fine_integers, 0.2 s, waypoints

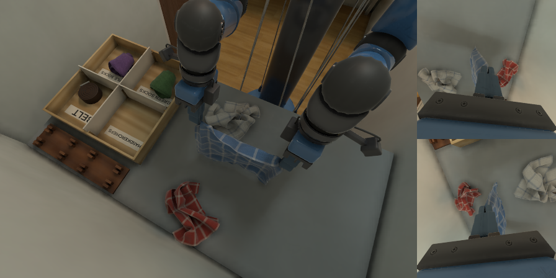R 478 -118 276, 24 0 -97, -97 1 -24, 2. L 479 123 275, 24 0 -97, 97 -9 24, 2. Base. Camera 665 47 731, -31 -22 -93, -49 87 -4
47814,-11791,27581,-20863,20992,-2560,179,47929,12289,27469,21939,19967,2632,194,0,0,0

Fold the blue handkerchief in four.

47000,-9565,28278,-20681,20819,-2840,430,47088,14644,28182,21547,20042,2868,0,-2,6,0
